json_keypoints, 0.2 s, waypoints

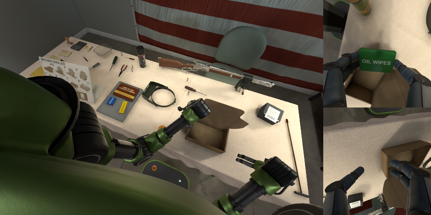R 346 -343 914, 29 25 -92, 0 96 26, 60, tips 0 -39 145, 12 38 147, -12 38 146. L 466 12 897, -11 3 -99, 94 33 -9, 73, tips 0 44 145, 12 -46 146, -12 -46 146. Base. Head 24 60. Camera 93 26 1627, 46 20 -87, 41 -91 0
{"right": {"points": [310.8, -373.4, 1024.5, 346.0, -381.5, 903.3, 345.8, -304.6, 924.4], "thumb": [0.0, -38.7, 145.3], "index": [11.5, 38.2, 146.6], "middle": [-11.5, 38.1, 146.4]}, "left": {"points": [478.3, 8.0, 1016.0, 509.0, 27.1, 892.5, 422.1, -3.4, 900.9], "thumb": [0.0, 44.0, 144.8], "index": [11.5, -45.6, 146.4], "middle": [-11.5, -45.5, 146.4]}, "base": [0.0, 0.0, 0.000], "head": [0.420, 1.048]}

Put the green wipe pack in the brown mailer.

{"right": {"points": [310.7, -373.5, 1024.4, 346.0, -381.5, 903.2, 345.8, -304.5, 924.3], "thumb": [0.0, -39.0, 145.1], "index": [11.5, 38.5, 146.5], "middle": [-11.5, 37.7, 146.4]}, "left": {"points": [474.6, -91.7, 1003.8, 506.6, -83.4, 882.1, 430.4, -97.0, 885.8], "thumb": [0.0, 15.0, 139.7], "index": [11.5, -20.6, 143.4], "middle": [-11.5, -19.9, 142.5]}, "base": [0.0, 0.1, 0.000], "head": [0.417, 1.048]}
